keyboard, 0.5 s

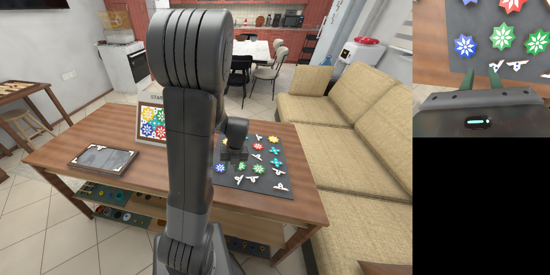R 110 557 449, -1 100 0, 100 1 0, 34. Base. Camera 633, 0 64 77, 100 0 0

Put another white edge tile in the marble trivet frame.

> d90 f23 s22 q2
